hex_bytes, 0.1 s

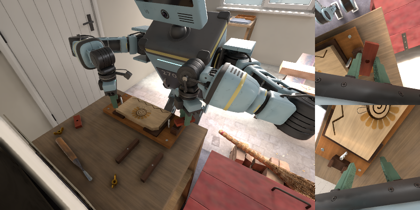R -202 438 555, 3 100 0, 20 0 -98, 58. L 101 436 428, 1 100 1, 34 1 -94, 27. Base. Camera 532, -1 64 77, 100 2 0

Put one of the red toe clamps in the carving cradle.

80080080080080080079E7907B77DD7FC8059B7FFF800800800
